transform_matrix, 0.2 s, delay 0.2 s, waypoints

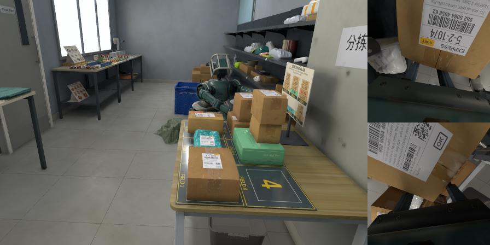R 564 -109 416, 1 -5 -100, 100 7 0, 78. L 454 67 415, 7 17 -98, -61 -78 -18, 44. Base. Camera 1893 -1695 1307, -78 53 -34, 55 83 3
right matrix: -0.067 0.998 0.007 0.564 0.996 0.068 -0.051 -0.109 -0.051 0.003 -0.999 0.416; gripper: 0.078
left matrix: 0.793 -0.605 0.070 0.454 -0.607 -0.775 0.173 0.067 -0.050 -0.180 -0.982 0.415; gripper: 0.044
base: 0.000 0.000 0.000

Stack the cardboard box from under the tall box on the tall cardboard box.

right matrix: -0.112 0.994 -0.001 0.557 0.993 0.112 -0.033 -0.096 -0.033 -0.005 -0.999 0.429; gripper: 0.071
left matrix: 0.787 -0.612 0.082 0.460 -0.616 -0.772 0.157 0.059 -0.033 -0.174 -0.984 0.428
base: 0.000 0.000 0.001
